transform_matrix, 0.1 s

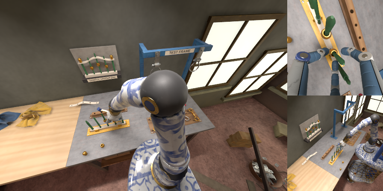R 415 254 125, 32 26 -91, 64 -77 0, 34, tips 0 -25 147, 22 12 147, -21 12 147. Base. Camera 18 132 728, 67 -17 -72, -24 -97 0
matrix: 0.703 0.637 0.317 0.415 0.583 -0.771 0.258 0.254 0.409 0.003 -0.913 0.125; gripper: 0.034; thumb: 0.000 -0.025 0.147; index: 0.022 0.012 0.147; middle: -0.021 0.012 0.147
base: 0.000 0.000 0.000

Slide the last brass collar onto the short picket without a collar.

matrix: 0.703 0.637 0.315 0.414 0.583 -0.771 0.257 0.254 0.407 0.003 -0.913 0.173; gripper: 0.039; thumb: 0.000 -0.028 0.147; index: 0.025 0.014 0.147; middle: -0.024 0.014 0.147
